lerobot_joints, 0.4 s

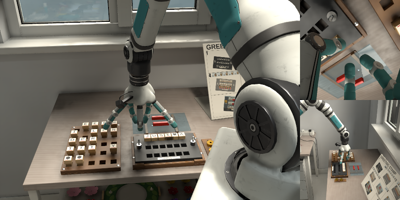R joints 42 43 102 0 35 22, 456 -357 821, 0 0 -100, 44 -90 0, 33, tips 0 -24 147, 110 -36 131, 14 20 147, -15 20 147, -110 -36 132. Torso joints 682. Base. Camera 100 367 1350, 35 -80 -48, -92 -40 -1
{"j1.pos": 42.1, "j2.pos": 42.8, "j3.pos": 102.2, "j4.pos": 0.3, "j5.pos": 34.9, "j6.pos": 21.6, "grip.pos": 21, "thumb_x.pos": 0.0, "thumb_y.pos": -23.7, "thumb_z.pos": 146.7, "index_x.pos": 109.6, "index_y.pos": -35.9, "index_z.pos": 131.5, "middle_x.pos": 14.1, "middle_y.pos": 19.7, "middle_z.pos": 146.7, "ring_x.pos": -15.0, "ring_y.pos": 20.0, "ring_z.pos": 147.1, "little_x.pos": -110.1, "little_y.pos": -36.0, "little_z.pos": 131.7, "t1.pos": 682.2, "forward.pos": 0.0, "left.pos": 0.0, "turn_left.pos": 0.0}

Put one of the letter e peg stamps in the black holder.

{"j1.pos": 35.9, "j2.pos": 50.9, "j3.pos": 85.7, "j4.pos": 0.1, "j5.pos": 43.4, "j6.pos": 26.8, "grip.pos": 20, "thumb_x.pos": 0.0, "thumb_y.pos": -24.2, "thumb_z.pos": 146.5, "index_x.pos": 112.5, "index_y.pos": -36.2, "index_z.pos": 129.3, "middle_x.pos": 13.7, "middle_y.pos": 19.5, "middle_z.pos": 146.8, "ring_x.pos": -13.7, "ring_y.pos": 18.8, "ring_z.pos": 147.0, "little_x.pos": -112.6, "little_y.pos": -36.3, "little_z.pos": 129.4, "t1.pos": 682.2, "forward.pos": 0.1, "left.pos": 0.0, "turn_left.pos": 0.0}
